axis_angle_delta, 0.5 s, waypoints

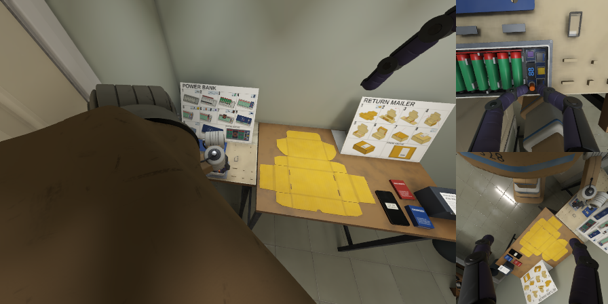R 278 58 600, 0 0 -100, 0 100 0, 126, tips 0 -74 146, 0 74 147. L 203 420 37, 4 4 -100, 78 -62 1, 13, tips 0 15 146, 0 -15 147. Base. Head 60 52. Camera 50 67 684, 30 53 -79, 87 -50 0

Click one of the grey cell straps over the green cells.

right position: 0.0 0.0 0.0; index: 0.0 0.0 0.0
left position: 1.1 2.6 2.0; rotation: -0.85 0.53 0.08 0.5; gripper: 2.7; thumb: 0.0 0.7 0.0; index: 0.0 -0.7 0.0
base: 0.0 0.0 0.0
